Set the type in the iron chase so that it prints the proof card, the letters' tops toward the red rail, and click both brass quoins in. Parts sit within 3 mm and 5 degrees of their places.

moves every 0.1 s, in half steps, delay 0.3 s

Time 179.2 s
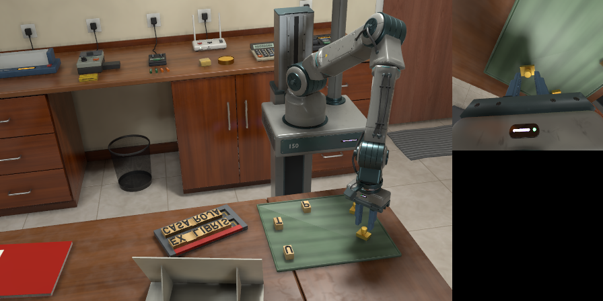C529 R585722524500600500428500569028e602600582

R497518500
R499512501
R500506500
R500504500
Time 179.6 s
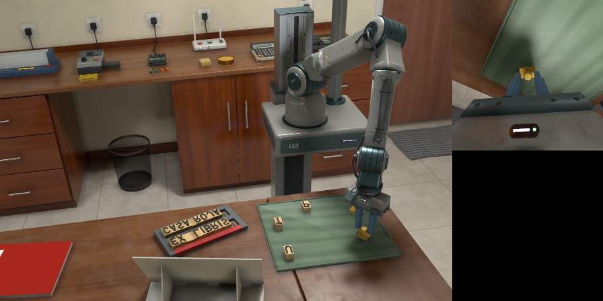C529 R585727524500600500427500569028e603602580

hold
R500500500
R500500500500500500482
hold
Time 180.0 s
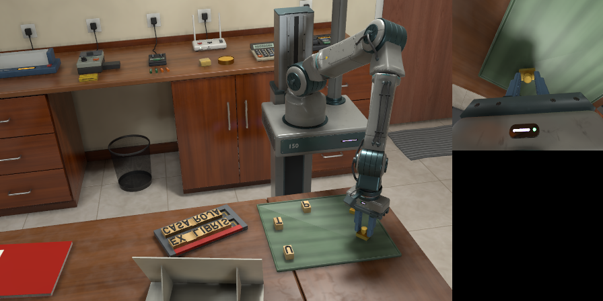C529 R585729524500600500427500569028e602603580

R500500500
hold
hold
hold
